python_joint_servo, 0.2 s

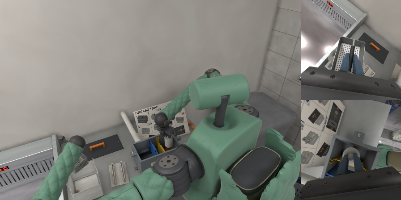R joints 86 40 -107 132 71 -98 -10, 529 -139 207, 8 -34 -94, -97 -25 1, 17. L joints 74 83 -79 128 52 -65 -114, 686 467 346, 62 8 -78, 20 -98 5, 12. Torso joints 832. Base. Camera -331 631 1304, 66 -49 -56, -63 -78 -6
right.servo_j([1.497, 0.691, -1.860, 2.307, 1.239, -1.710, -0.169])
right.gripper.move(0.017)
left.servo_j([1.285, 1.448, -1.372, 2.239, 0.906, -1.143, -1.993])
left.gripper.move(0.012)
torso.move(0.832)
base.move(0.000, 0.000, 0.000)

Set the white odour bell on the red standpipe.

right.servo_j([1.479, 0.688, -1.872, 2.297, 1.213, -1.700, -0.169])
right.gripper.move(0.000)
left.servo_j([1.285, 1.449, -1.372, 2.240, 0.905, -1.143, -1.993])
left.gripper.move(0.000)
